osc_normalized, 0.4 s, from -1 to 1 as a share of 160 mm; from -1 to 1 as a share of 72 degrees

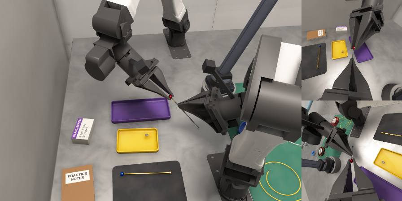R 176 89 123, -63 40 -67, 75 52 -40, 9. L 143 109 102, 77 -30 -56, -44 -88 -14, 2. Camera 303 583 635, -11 -68 -72, -99 16 0

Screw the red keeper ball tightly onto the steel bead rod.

[0.000, 0.000, 0.000, 0.001, 0.000, -0.005, -0.07, 0.000, 0.000, 0.000, 0.000, 0.000, 0.000, 1.00]
